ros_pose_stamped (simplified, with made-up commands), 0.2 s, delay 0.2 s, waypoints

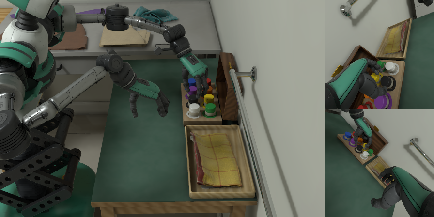R 506 -251 163, 0 0 -100, 97 25 0, 63, tips 15 8 124, 21 86 125, 4 86 125, -13 87 122, -27 89 109. L 666 -30 90, 4 -4 -100, -69 73 -5, 44, tips 15 -17 125, 24 -76 125, 6 -76 125, -10 -40 66, -22 -39 59. Base. Camera 560 -1279 898, -1 82 -58, 100 -1 -2
right_pose: {position: {x: 0.5061, y: -0.2511, z: 0.1625}, orientation: {x: 0.611, y: 0.791, z: -0.002, w: 0.002}}
right_gripper: {position: 0.0627}
right_thumb: {thumb_x: 0.0146, thumb_y: 0.0080, thumb_z: 0.1243}
right_index: {index_x: 0.0215, index_y: 0.0857, index_z: 0.1250}
right_middle: {middle_x: 0.0041, middle_y: 0.0858, middle_z: 0.1250}
right_ring: {ring_x: -0.0128, ring_y: 0.0866, ring_z: 0.1215}
right_little: {little_x: -0.0271, little_y: 0.0887, little_z: 0.1094}
left_pose: {position: {x: 0.6656, y: -0.0301, z: 0.0900}, orientation: {x: -0.369, y: 0.929, z: -0.024, w: 0.011}}
left_gripper: {position: 0.0439}
left_thumb: {thumb_x: 0.0148, thumb_y: -0.0173, thumb_z: 0.1247}
left_index: {index_x: 0.0241, index_y: -0.0761, index_z: 0.1254}
left_middle: {middle_x: 0.0058, middle_y: -0.0763, middle_z: 0.1251}
left_ring: {ring_x: -0.0098, ring_y: -0.0402, ring_z: 0.0661}
left_little: {little_x: -0.0216, little_y: -0.0389, little_z: 0.0595}
base: {forward: 0.0000, left: 0.0000, turn_left: 0.000}

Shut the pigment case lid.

right_pose: {position: {x: 0.5061, y: -0.2510, z: 0.1626}, orientation: {x: 0.611, y: 0.792, z: 0.002, w: 0.004}}
right_gripper: {position: 0.0629}
right_thumb: {thumb_x: 0.0147, thumb_y: 0.0084, thumb_z: 0.1242}
right_index: {index_x: 0.0215, index_y: 0.0859, index_z: 0.1250}
right_middle: {middle_x: 0.0041, middle_y: 0.0860, middle_z: 0.1250}
right_ring: {ring_x: -0.0128, ring_y: 0.0871, ring_z: 0.1215}
right_little: {little_x: -0.0270, little_y: 0.0887, little_z: 0.1095}
left_pose: {position: {x: 0.6654, y: -0.0301, z: 0.1088}, orientation: {x: -0.376, y: 0.926, z: -0.022, w: 0.011}}
left_gripper: {position: 0.0431}
left_thumb: {thumb_x: 0.0141, thumb_y: -0.0181, thumb_z: 0.1247}
left_index: {index_x: 0.0240, index_y: -0.0753, index_z: 0.1253}
left_middle: {middle_x: 0.0057, middle_y: -0.0764, middle_z: 0.1251}
left_ring: {ring_x: -0.0098, ring_y: -0.0403, ring_z: 0.0662}
left_little: {little_x: -0.0212, little_y: -0.0389, little_z: 0.0585}
base: {forward: 0.0000, left: -0.0002, turn_left: 0.000}
